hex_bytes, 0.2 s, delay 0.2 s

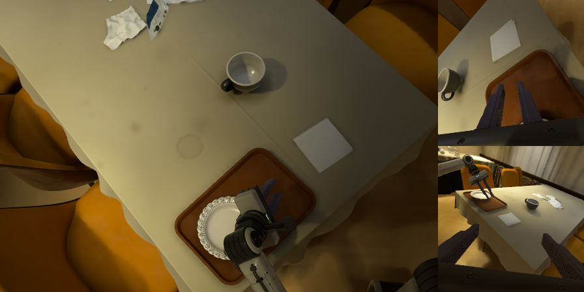R 637 998 441, -92 35 15, 13 -9 99, 128. L 88 1166 372, 30 69 66, 43 52 -74, 26. Camera 1235, -4 92 39, 100 4 0

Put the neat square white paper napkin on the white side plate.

8008008008008008000009286F39BF6EF8E069DC37
